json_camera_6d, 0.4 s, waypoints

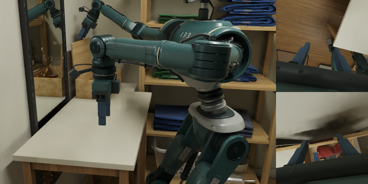R -338 -336 1718, -52 79 33, 15 -30 94, 74. L -99 73 847, -2 95 31, 8 -31 95, 60. Base. Camera 542, 2 -95 -30
{"right": {"position": [-0.338, -0.336, 1.718], "rotation": [-0.841, -0.540, -0.037, 0.149, -0.297, 0.943], "gripper": 0.074}, "left": {"position": [-0.099, 0.073, 0.847], "rotation": [-0.997, -0.045, 0.069, 0.079, -0.305, 0.949], "gripper": 0.060}, "base": [0.000, 0.000, 0.000]}

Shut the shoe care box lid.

{"right": {"position": [-0.340, -0.333, 1.719], "rotation": [-0.841, -0.540, -0.037, 0.149, -0.297, 0.943], "gripper": 0.074}, "left": {"position": [-0.099, 0.073, 0.848], "rotation": [-0.997, -0.044, 0.069, 0.079, -0.305, 0.949], "gripper": 0.060}, "base": [0.000, 0.000, 0.000]}
